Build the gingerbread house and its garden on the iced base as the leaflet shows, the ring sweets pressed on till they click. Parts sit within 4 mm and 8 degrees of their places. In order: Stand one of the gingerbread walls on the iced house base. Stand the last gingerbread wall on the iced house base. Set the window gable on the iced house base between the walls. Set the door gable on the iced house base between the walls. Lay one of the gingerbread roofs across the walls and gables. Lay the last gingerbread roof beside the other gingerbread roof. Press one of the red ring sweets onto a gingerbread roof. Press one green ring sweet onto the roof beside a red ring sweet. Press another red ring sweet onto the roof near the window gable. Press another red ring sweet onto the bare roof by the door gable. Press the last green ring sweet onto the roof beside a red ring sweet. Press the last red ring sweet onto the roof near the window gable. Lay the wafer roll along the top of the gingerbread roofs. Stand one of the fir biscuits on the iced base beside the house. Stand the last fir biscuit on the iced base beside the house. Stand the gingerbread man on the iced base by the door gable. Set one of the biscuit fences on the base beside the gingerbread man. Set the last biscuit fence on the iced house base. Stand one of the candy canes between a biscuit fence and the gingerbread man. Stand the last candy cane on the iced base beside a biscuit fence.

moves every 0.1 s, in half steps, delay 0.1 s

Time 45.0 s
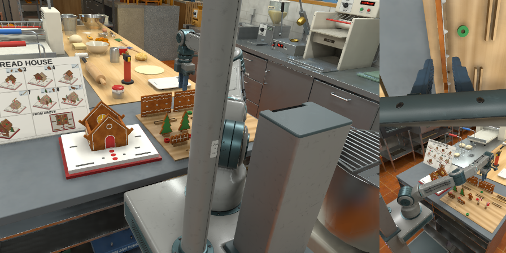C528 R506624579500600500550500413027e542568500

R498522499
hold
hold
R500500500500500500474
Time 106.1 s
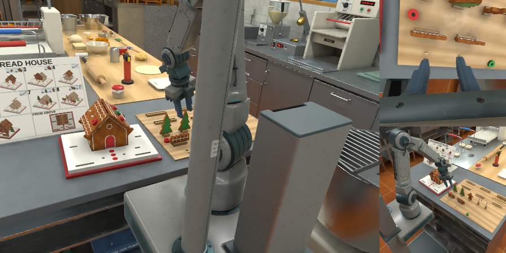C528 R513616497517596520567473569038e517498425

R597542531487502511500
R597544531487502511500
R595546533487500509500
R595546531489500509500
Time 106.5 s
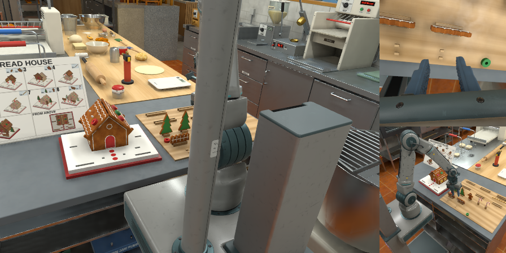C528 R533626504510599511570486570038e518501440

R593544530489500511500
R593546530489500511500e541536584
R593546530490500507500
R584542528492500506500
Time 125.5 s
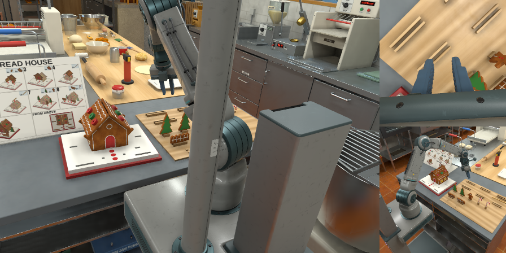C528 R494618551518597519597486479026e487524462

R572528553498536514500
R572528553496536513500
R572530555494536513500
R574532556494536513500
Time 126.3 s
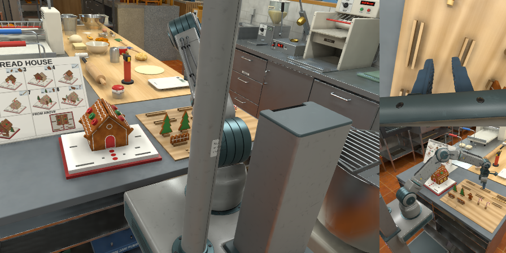C528 R525631574506600505574499433026e507547490

R574534556495532509500
R576536556494528507500
R562532546496518505500
R543526533499508504500
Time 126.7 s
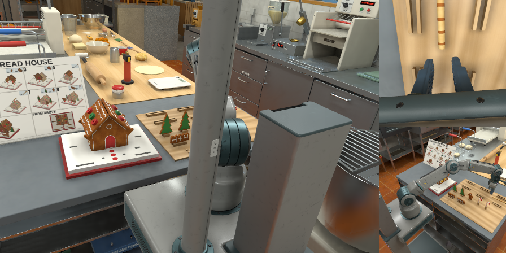C528 R540638585501600500557499418026e525568501

R520512516
hold
hold
hold
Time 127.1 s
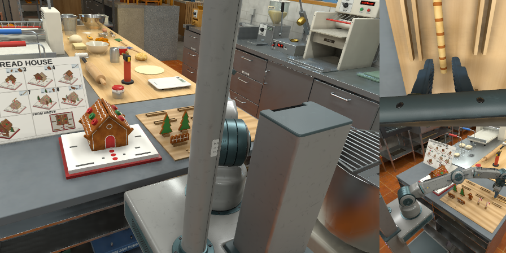C528 R544641588500600500555500417026e529574502

hold
R500518500
R501536498
R499542498
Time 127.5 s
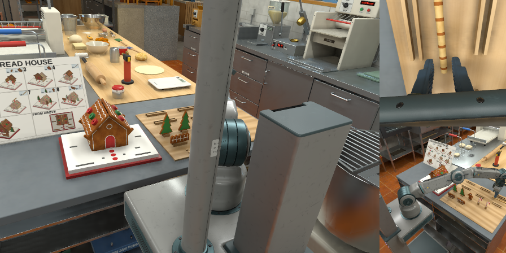C528 R544643588500600500556500417026e529575502

R500530500
R500516500
hold
hold
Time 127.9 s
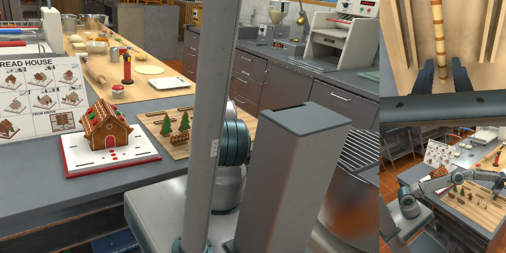C528 R544649588500600500556500417026e529577502

R500500500500500500485
hold
R500500500
hold
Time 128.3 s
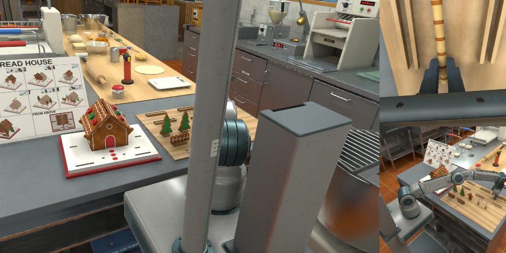C528 R544649588500600500556500417012e529577502

R500496500
R497478497
R490458491
R471442471501492498500e446418479
R449440446501484498500
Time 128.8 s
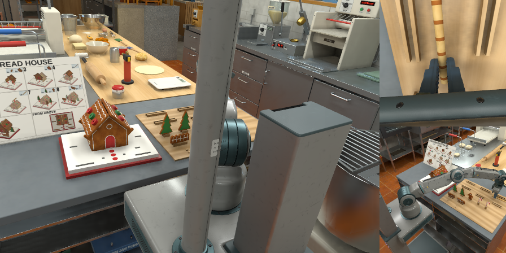C528 R542642586500600500557500418011e524568500

R432442431500476500500
R429448426498470499500
R430456424498468499500
R426460423498468499500
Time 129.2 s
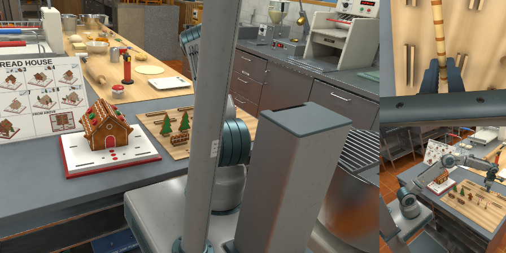C528 R527631571500600500572500431011e509544489

R426460423500468500500
R428462424500468500500
R426464423498468499500
R424466423498468499500e465444432
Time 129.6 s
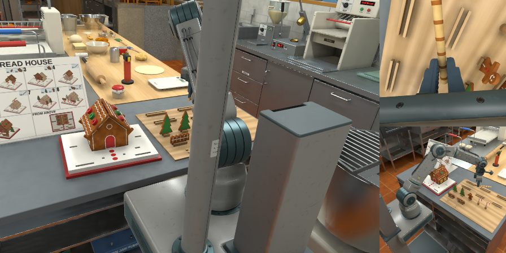C528 R512623555500600501586500450011e501528474

R424468423498468499500
R426468423498468499500
R426468423500468500500
R426470423500468500500
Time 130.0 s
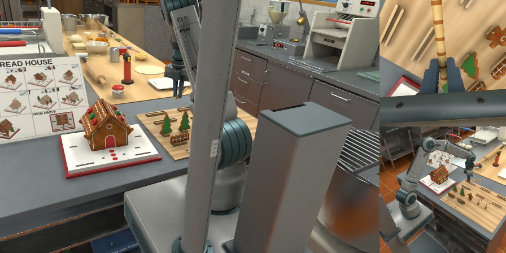C528 R496616539500600501596500471011e496518460

R425472421498468499500
R424472423498468499500
R424472423500468500500
R425474421500468500500
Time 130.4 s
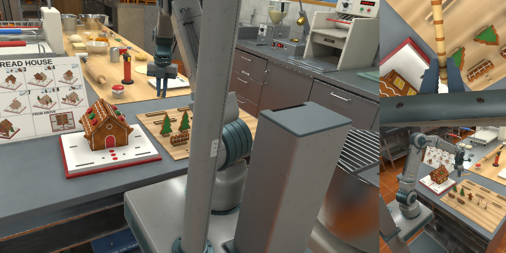C528 R480610523500600501600500495011e496510446

R425476421498468499500
R425476421498468499500
R425478421498470499500
R423478420500470500500
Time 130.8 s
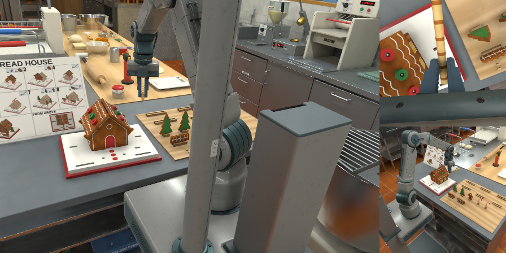C528 R463605506500600500598500518011e497505435

R423482420500468500500
R423488420500468500500
R426496423499474502500
R433508429498482501500
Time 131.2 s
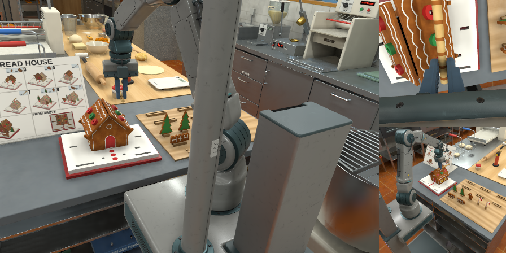C528 R447603489500600501592500539011e497503428

R455520452498490499500
R477528477
R493520494500498500500
hold
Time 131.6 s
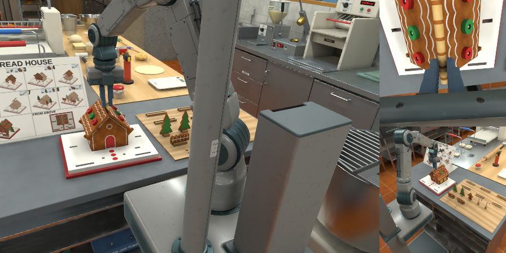C528 R441607483501600500590499543011e493504428

R500500500
hold
hold
R502504501
R502508501
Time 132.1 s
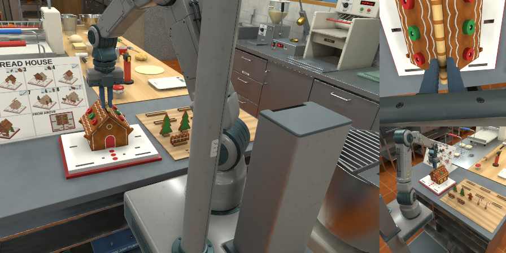C528 R441607483500600500590500543011e493504428

R502510501
R500512500e490502497
R500512500
hold
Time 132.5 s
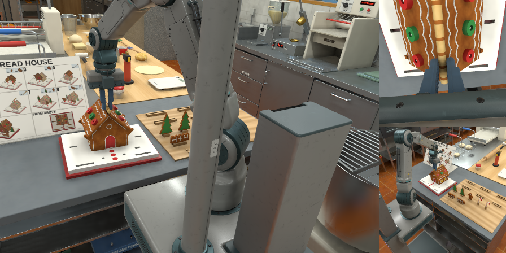C528 R441609483500600500590500543011e492505428

R502502501
hold
hold
R500500500500500500508
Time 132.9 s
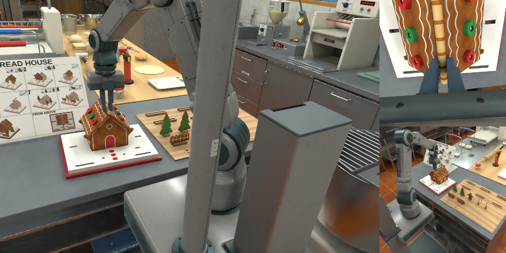C528 R441610483500600500590500543011e492505428

hold
hold
hold
R500498500
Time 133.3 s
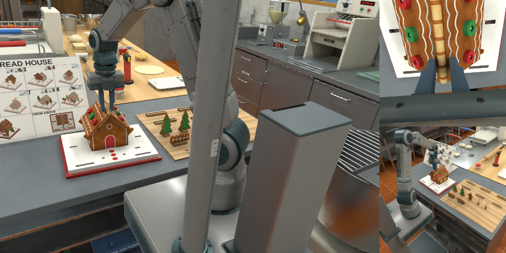C528 R441610483500600500590500543019e492505428

R500478500500498500500
R502454501500494500500
R511442505500484500500
R521446514500472500500
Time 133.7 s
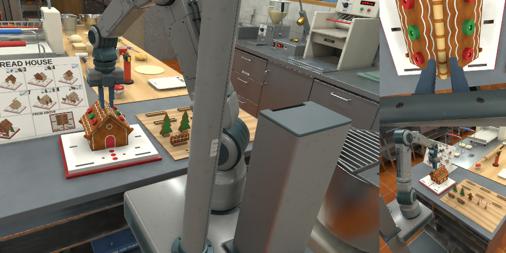C528 R441604483500600500589500546019e496503426

R531462521500464500500
R539476525500460500500
R544490527500460500500
R546500529500460500500
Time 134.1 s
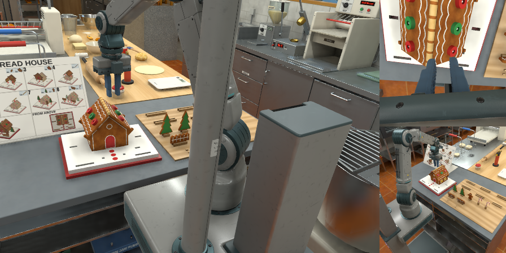C528 R448597487500600500573500568019e501501427

R546510529500460500500
R544514529500462500507
R542516526500462500500
R542518526500460500500
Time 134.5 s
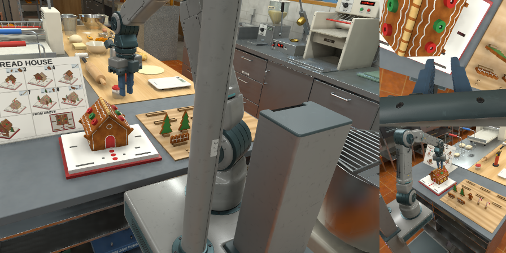C528 R458599493500600500551500586026e504501429

R542520526501460498500
R542520528502460499500
R542522528502460501500
R542524526500462500500
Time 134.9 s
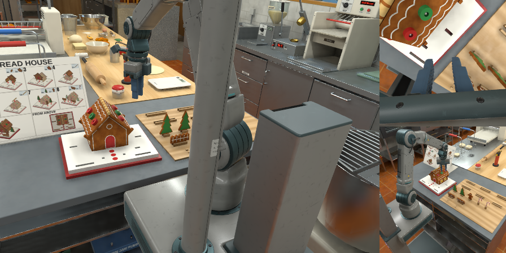C528 R467603499500600500524500597026e506501433

R542524526500462500500
R541524526500460500500
R541524526500460500500
R541526526501460498500
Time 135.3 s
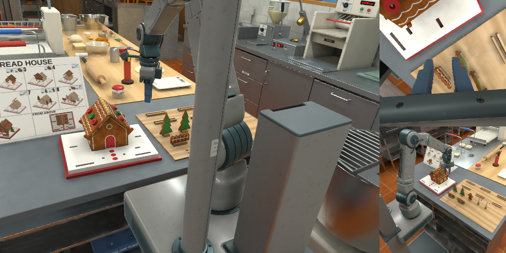C528 R475608504500600500495500600026e507502437

R541528526502460499500
R541528526502462501500
R541528524500462500500
R539530525500464500500
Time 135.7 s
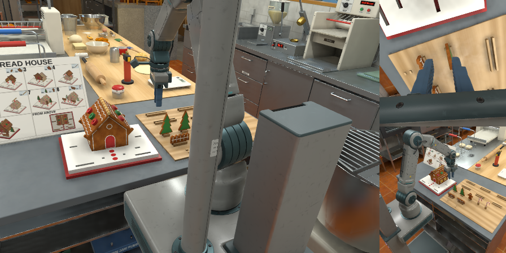C528 R484614510500600500467500594026e509504443

R533528522500472500500
R528526518500482500500
R516518511
hold
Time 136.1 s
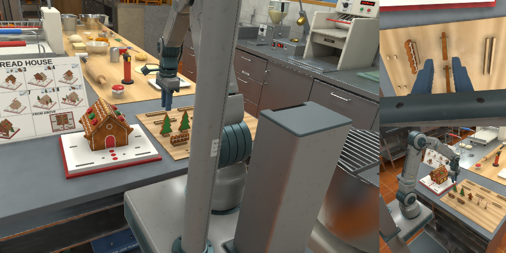C528 R491620514500600499450501587026e510506448

R502500501
hold
hold
hold
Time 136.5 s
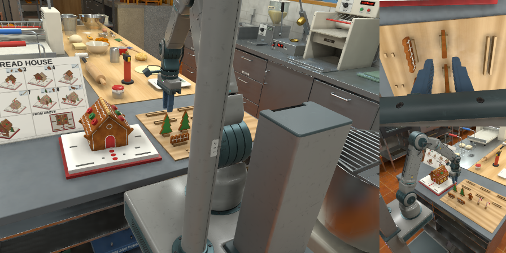C528 R491620514500600500450500587026e510506448

R498522501e485510510
R497544503499500498500
R497560503
R499562502
